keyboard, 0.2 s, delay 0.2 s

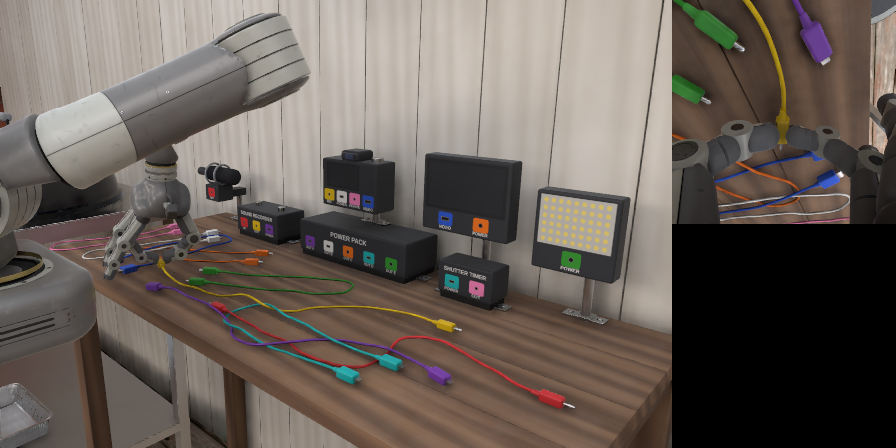R -357 358 1075, -12 99 9, -90 -7 -44, 5, tips 0 -17 159, 30 98 175, 0 12 160, -30 95 176. Base. Camera 392, 0 25 97, 100 0 0

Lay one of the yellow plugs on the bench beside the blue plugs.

> f3 x5
